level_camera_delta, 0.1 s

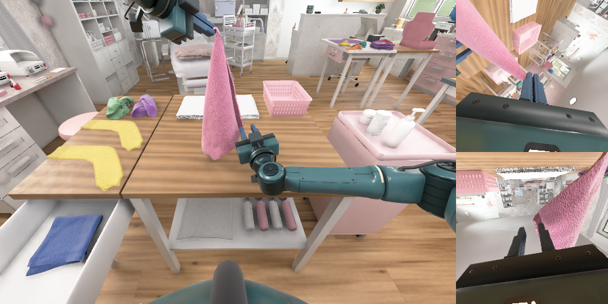R 62 318 487, -19 0 98, -97 17 -19, 26. L -46 54 515, 57 44 70, -1 -84 54, 2. Base. Head 0 40. Camera 1281, 0 64 77, 100 0 0

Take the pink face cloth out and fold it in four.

R500501500 L500500500500500500498 B500500500
